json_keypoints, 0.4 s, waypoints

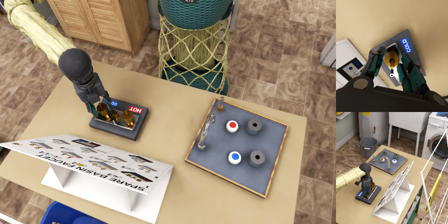R 716 -252 88, 0 0 -100, -58 81 0, 44. Camera 1110 117 834, -47 -14 -87, -17 98 -7
{"arm": {"points": [716.0, -251.5, 208.3, 734.4, -277.6, 88.2, 697.3, -225.5, 88.3]}}

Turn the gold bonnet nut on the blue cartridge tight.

{"arm": {"points": [716.7, -250.6, 208.2, 731.1, -271.1, 88.2, 702.1, -230.3, 88.2]}}
